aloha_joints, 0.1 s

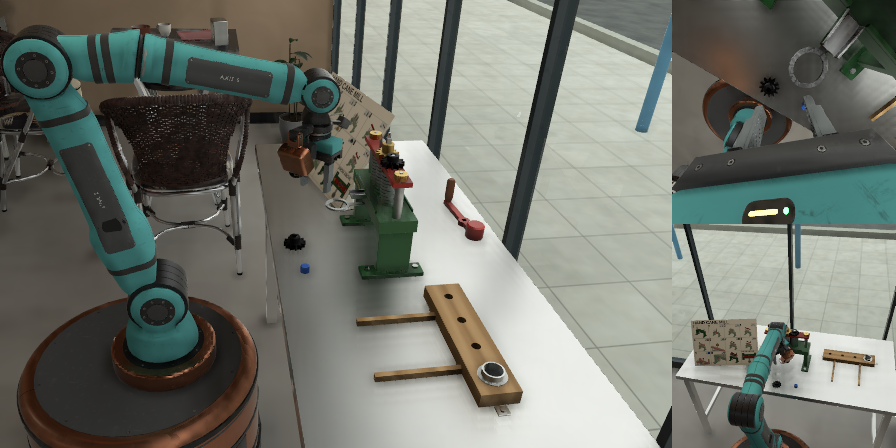R joints -4 -20 122 0 78 135, 443 23 178, 0 0 -100, 75 -66 0, 54. Base. Camera 255 -1240 810, 16 85 -50, 99 -16 5
[-0.062, -0.355, 2.137, -0.004, 1.357, 2.357, 0.49, 0.000, 0.000, 0.000]

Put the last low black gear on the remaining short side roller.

[-0.091, -0.385, 2.264, -0.004, 1.260, 2.412, 0.49, 0.000, 0.000, 0.000]
